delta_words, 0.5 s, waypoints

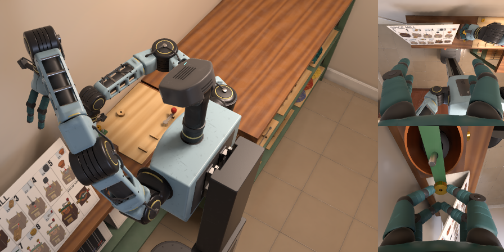R -254 1402 1067, -20 95 -24, 76 0 -65, 17, tips 17 -17 130, 19 16 130, -19 5 126, -19 -5 126. L -274 989 891, 0 100 0, 51 0 86, 112, tips 19 66 131, 19 -66 131, -19 -66 131, -19 66 131. Base. Camera 1572, 7 76 65, 100 -9 0

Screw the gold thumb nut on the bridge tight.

R left 3 away 3 cw 14 close 15t501524488i500465478m500478486r500522485 L right 0
